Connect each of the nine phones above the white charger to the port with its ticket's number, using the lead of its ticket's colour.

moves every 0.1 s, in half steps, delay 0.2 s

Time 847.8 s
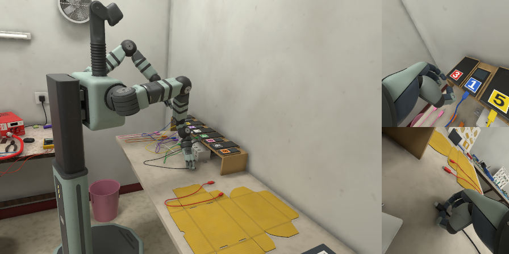C520 R516666540512599503519500402002t515529590i516549592m506538553r492537547e496557544 L481615649549587506511500401011t514477590i515444592m505464562r492466555e417522610

Rt502509496i502490495
Rt501508497i501492496
Rt501506497i501493496
Rt501506498i501494497
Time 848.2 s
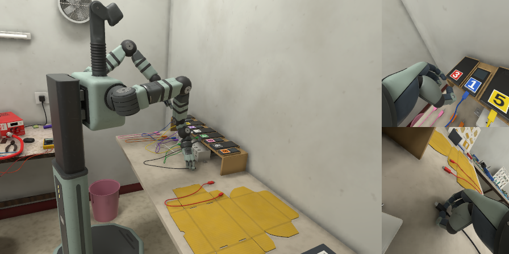C520 R516666540512599503519500402002t515528590i516549592m506538552r492537547e496557544 L481615649549587506511500401011t514477590i515444592m505464562r492466555e417522610

Rt501505498
R498500499t501506498m500500501
R498488499500498500500t501509496i502491495
R498472499500494500500t501510496
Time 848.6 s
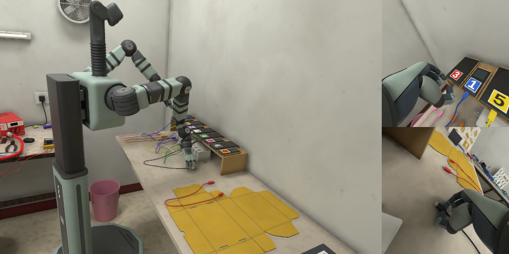C520 R516666540512599503519500402002t515528590i515548591m506538552r492537547e496557544 L481615649549587506511500401011t514477590i515444592m505464562r492466555e417522610

R504452500499488502500
R513436502498482504500i500490495
R525426504497476505500
R535422506496474507500
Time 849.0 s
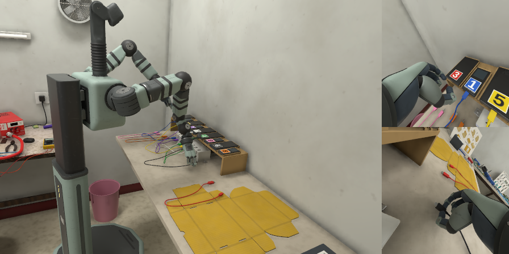C520 R517659540510599503526500403002t515528590i517548592m506538553r492537547e495551543 L481615649549587506511500401011t514477590i515444592m505464562r492466555e417522610

R541432512497478505500
R548448515498486504500
R547466519499492502500
R540478518
